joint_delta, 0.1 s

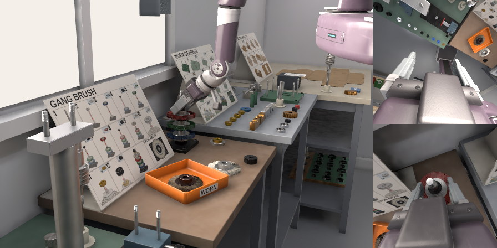R joints 27 68 35 72 0 -40 0, 516 -421 143, 63 -32 -70, -46 -89 0, 62. L joints 18 29 0 96 0 55 -18, 467 318 489, 0 0 -100, 0 -100 0, 94. Torso joints 895. Base. Camera 357 935 497, 10 -95 -29, -99 -11 1

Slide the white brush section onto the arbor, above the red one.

R499486505513501497500500 B500500500
